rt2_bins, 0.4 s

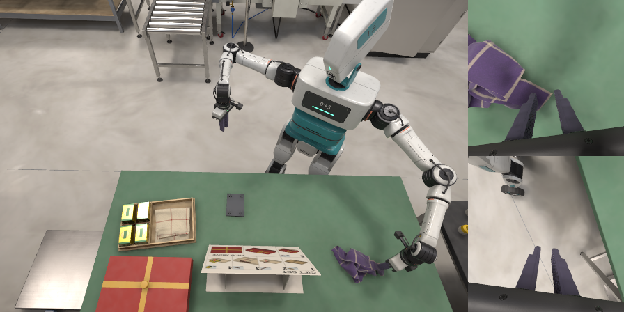R 321 -421 972, 0 0 -100, 100 0 0, 22. L 485 554 833, 0 0 -100, -84 54 0, 34. Base. Camera 1017 60 2017, -46 -27 -84, -54 84 2

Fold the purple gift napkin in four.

0 128 128 128 128 128 128 212 128 128 115 128 128 128 186 128 128 128
